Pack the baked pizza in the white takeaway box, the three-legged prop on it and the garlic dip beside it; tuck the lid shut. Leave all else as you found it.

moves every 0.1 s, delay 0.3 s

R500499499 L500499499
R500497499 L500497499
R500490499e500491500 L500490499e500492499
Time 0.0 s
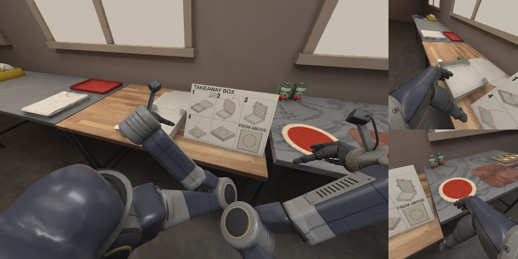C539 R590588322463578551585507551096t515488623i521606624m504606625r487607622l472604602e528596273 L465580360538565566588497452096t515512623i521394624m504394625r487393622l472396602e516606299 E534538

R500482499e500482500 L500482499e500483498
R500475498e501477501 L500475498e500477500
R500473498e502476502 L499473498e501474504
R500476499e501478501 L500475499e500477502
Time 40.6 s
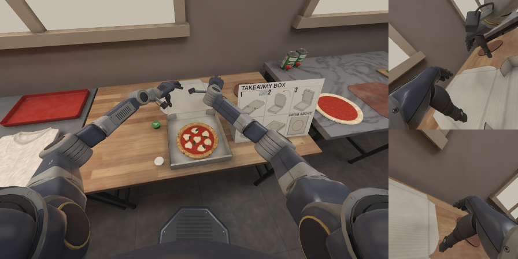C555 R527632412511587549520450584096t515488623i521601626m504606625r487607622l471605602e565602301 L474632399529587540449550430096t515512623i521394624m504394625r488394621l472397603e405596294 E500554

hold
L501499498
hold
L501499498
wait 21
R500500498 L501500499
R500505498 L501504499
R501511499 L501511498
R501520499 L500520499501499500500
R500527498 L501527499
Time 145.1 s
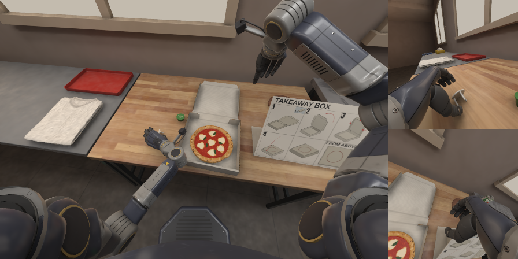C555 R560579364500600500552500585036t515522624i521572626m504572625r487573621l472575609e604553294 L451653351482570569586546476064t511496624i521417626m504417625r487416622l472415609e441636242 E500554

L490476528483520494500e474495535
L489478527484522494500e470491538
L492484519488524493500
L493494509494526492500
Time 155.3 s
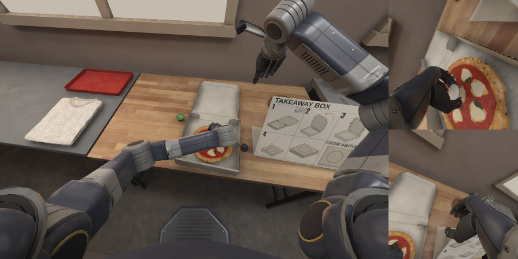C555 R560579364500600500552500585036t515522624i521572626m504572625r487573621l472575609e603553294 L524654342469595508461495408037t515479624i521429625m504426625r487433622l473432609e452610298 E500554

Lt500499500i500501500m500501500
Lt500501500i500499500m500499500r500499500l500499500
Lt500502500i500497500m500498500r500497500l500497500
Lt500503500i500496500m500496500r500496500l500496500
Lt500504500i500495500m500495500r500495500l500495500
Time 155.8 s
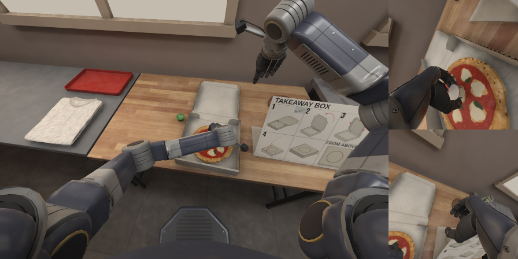C555 R560579364500600500552500585036t515522624i521572626m504572625r487573621l472575609e603553293 L524654342469595508461495408038t515480624i521429625m504426626r487433622l473431609e452610298 E500554

Lt500508500i500491500m500493500r500488500l500485500
Li500492500r500488500l500487500
Lr500491500
hold
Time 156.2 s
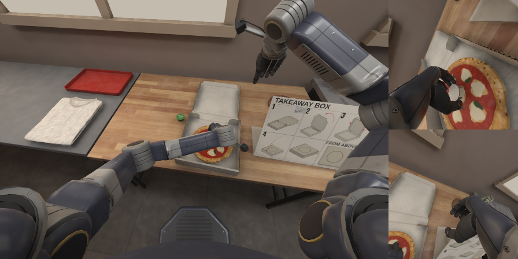C555 R560579364500600500552500585036t515522624i521572626m504572625r487573621l472575609e603553293 L524654342469595508461495408049t515485624i521422625m504420626r487425622l472422610e452610298 E500554

Li500499500
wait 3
L499498499t500506500i500494500m500493500r500493500l500496500
L499494499
L499489499
L499484499l500497499
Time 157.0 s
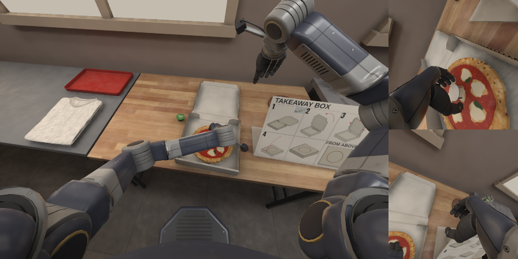C555 R560579364500600500552500585036t515522624i521572626m504572625r487573621l472575609e603553293 L524654342469595508461495408059t515490624i521416625m504417626r487416622l472414609e452610298 E500554

L498478501500499501500i500499500
L496473503
L489473510501500502500e496487510
L481476518502499503500e491486511
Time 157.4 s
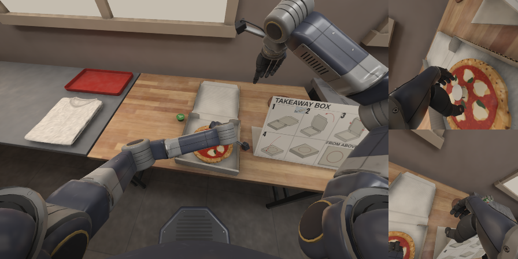C555 R560579364500600500552500585036t515522624i521572626m504572625r487573621l472575609e603553293 L524649342469595508461495408070t515496624i521411625m503410625r487410622l472409609e453608300 E500554

L472482527503498505500
L467487533504498506500
L465491535504498507500
L466496534504498507500
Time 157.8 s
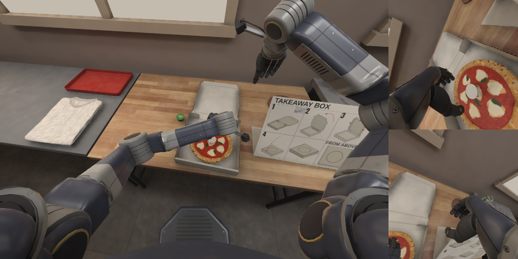C555 R560579364500600500552500585036t515522624i521572626m504572625r487573621l472575609e603553294 L518638348465593509462495407071t515496624i521410625m503410625r487410622l472408608e449603304 E500554

L468501532504498506500
L470505530504499505500
L471508529503499505500e489495502
L472510528503498505500e492495502
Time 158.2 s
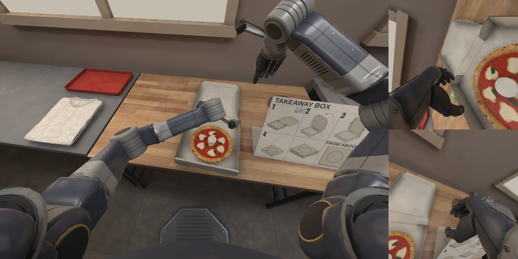C555 R560579364500600500552500585036t515522624i521572626m504572625r487573621l472575609e603553293 L502636366455588513466497406071t515496624i521410625m503410625r487410622l472408608e443600306 E500554

L475510525503498504500e494497501
L478508521503499504500
L484505515
L490503508502500501500
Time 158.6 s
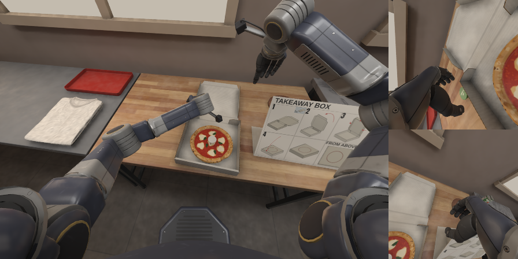C555 R560579364500600500552500585036t515522624i521572626m504572625r487573621l472575609e604553293 L491639377449584515468498405071t515496624i521410625m503410625r487410622l472408608e440598306 E500554

L495501503
hold
hold
hold
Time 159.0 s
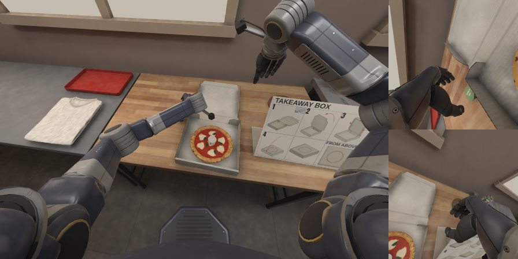C555 R560579364500600500552500585036t515522624i521572626m504572625r487573621l472575609e604553293 L485641383446582518469500405071t515496624i521410625m503410625r487410622l472408608e438598306 E500554

hold
L499502499
L498507499
L496513498
L495518499
L493522500
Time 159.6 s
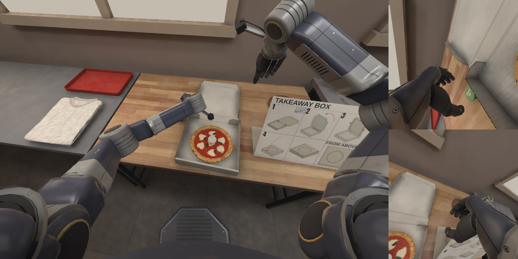C555 R560579364500600500552500585036t515522624i521572626m504572625r487573621l472575609e604553293 L485643383446582518469500405071t515496624i521410625m503410625r487410622l472408608e438599306 E500554

L493523500
L492519500
L492516500
L493512501
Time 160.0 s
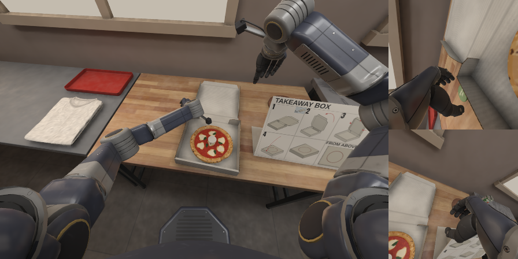C555 R560579364500600500552500585036t515522624i521572626m504572625r487573621l472575609e604553293 L483652384446582518469500405071t515496624i521410625m503410625r487410622l472408608e438602304 E500554

L494510500
L496506500
L497504500
hold
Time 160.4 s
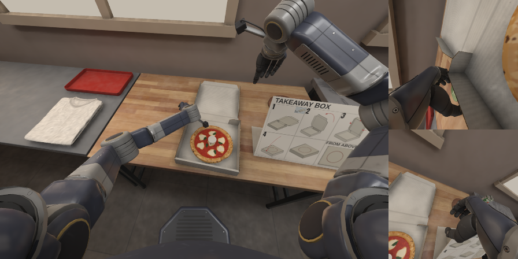C555 R560579364500600500552500585036t515522624i521572626m504572625r487573621l472575609e604553293 L480658384446582518469500405071t515496624i521410625m503410625r487410622l472408608e438604302 E500554

hold
hold
hold
Lt500495500i500504500m501504500r500504500l500504501
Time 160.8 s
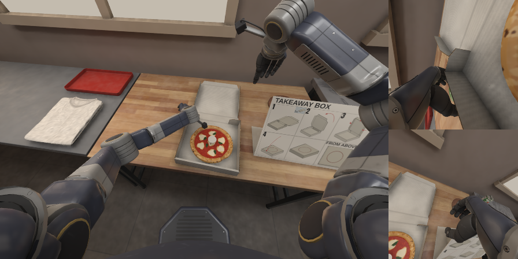C555 R560579364500600500552500585036t515522624i521572626m504572625r487573621l472575609e604553293 L479659385446582518469500405071t515496624i521410625m503410625r487410622l472408608e437605302 E500554

Lt500494500i500505500m501505500r500505500l500505501
Lt500494500i500505500m500505500r500505500l500506501
Lt500495500i500505500m500505500r500505500l500505500
Lt500495500i500505500m500505500r500505500l500504500
Lt500496500i500505500m500505500r500505500l500504500
Lt500496500i500505500m500505500r500505500l500504500
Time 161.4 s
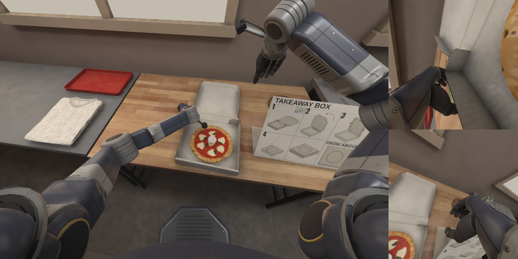C555 R560579364500600500552500585036t515522624i521572626m504572625r487573621l472575609e604553293 L479659385446582518469500405058t515489624i521417625m504416626r487416622l472416610e437605302 E500554

Lt500496500i500505500m500505500r500505500l500504500
Lt500496500i500505500m500505500r500505500l500504500
Lt500496500i500505500m500505500r500505500l500504500
Lt500501500i500501500m500501500r500506500l500505500
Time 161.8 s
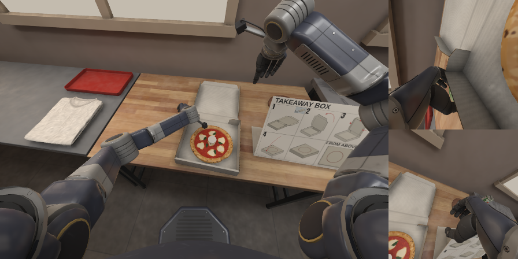C555 R560579364500600500552500585036t515522624i521572626m504572625r487573621l472575609e604553293 L479659385446582518469500405046t515484624i521423625m504423626r487422622l472421609e437605302 E500554

Lt500496500i500501500l500505500
Lt501490499i500503499m500501499
Lt501487498i500505499m500503499
Lt501489498
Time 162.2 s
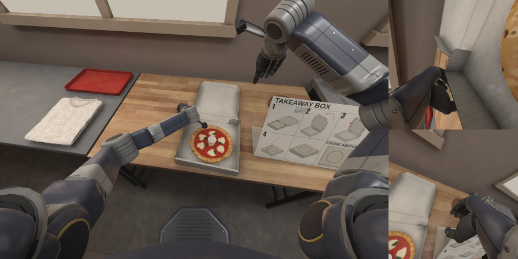C555 R560579364500600500552500585036t515522624i521572626m504572625r487573621l472575609e604553293 L479659385446582518469500405044t515484624i521425626m504425626r487429622l472427609e437605302 E500554

Lt500489498i500508499m500506499r500502500l500501500
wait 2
L499496499m500505499e500495504
L499492499
L499485499
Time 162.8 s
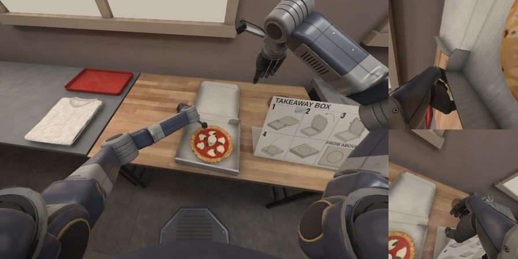C555 R560579364500600500552500585036t515522624i521572626m504572625r487573621l472575609e604553293 L479659385446582518469500405041t515482624i521426625m504425626r487432622l472429609e437605302 E500554

L499479498
L501471497500501501500
L504467496500503501500
L512470490500507500500
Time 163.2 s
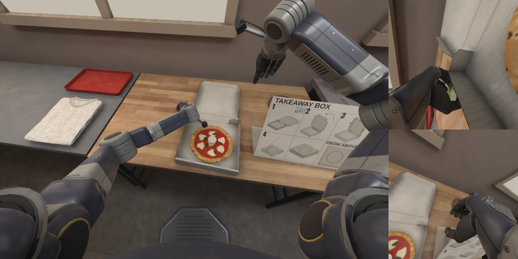C555 R560579364500600500552500585036t515522624i521572626m504572625r487573621l472575609e604553293 L479655384446582518469500405041t515482624i521426625m504425626r487432622l472429609e436603303 E500554

L520477483500512500500
L526486479500516500500e493499499
L529495476500519500500e494501498
L528501478500518500500
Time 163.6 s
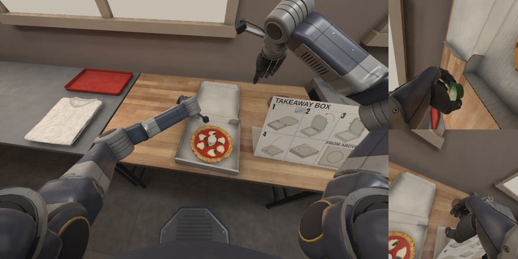C555 R560579364500600500552500585036t515522624i521572626m504572625r487573621l472575609e604553293 L483643382447582522461500408041t515482624i521426625m504425626r487432622l472429609e433601304 E500554

L524503480499515500500
L517503485499511500500
L510502491500507499500
L504501496
